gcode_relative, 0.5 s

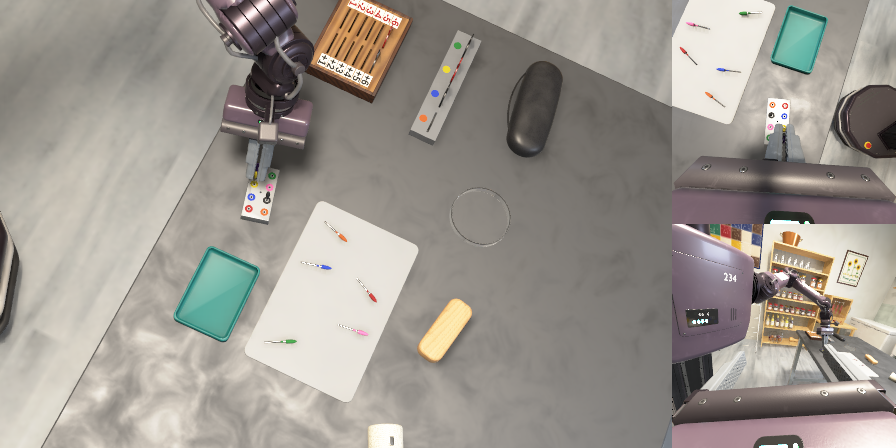R 364 -50 279, -49 87 -7, 83 49 27, 110. L 359 600 57, 32 -23 -92, -60 -80 0, 4. Camera 838 281 1388, -25 27 -93, 45 89 13

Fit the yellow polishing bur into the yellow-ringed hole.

T2 G91 G1 X0.3 Y-0.7 Z-3.9 A0.0 B0.0 C0.0 S0.0
